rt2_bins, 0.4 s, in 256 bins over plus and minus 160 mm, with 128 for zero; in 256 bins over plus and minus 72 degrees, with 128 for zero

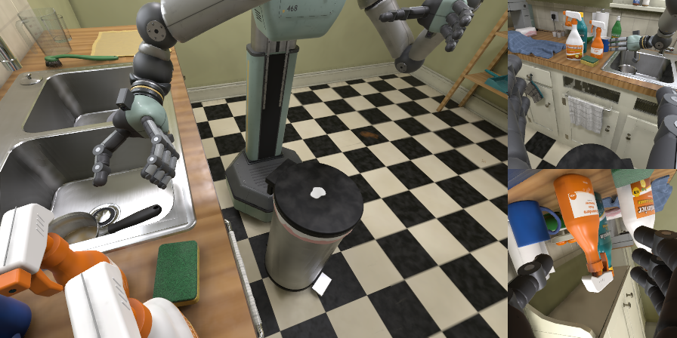R 625 -562 1043, 89 -30 -33, 37 91 18, 80, tips 0 -50 145, 23 48 146, 0 48 146, -23 48 146. L 507 63 1192, 39 -92 -7, -92 -39 -2, 126, tips 0 76 145, 23 -74 147, 0 -74 147, -23 -74 147. Camera 926 -459 1340, -63 24 -74, 32 95 3

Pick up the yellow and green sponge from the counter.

0 135 132 130 79 149 152 93 128 128 128 128 128 128 128 128 128 128 128 128 128 128 128 128 128 128 0 128 128 128 128 128 128 128 128 128 128 128 128
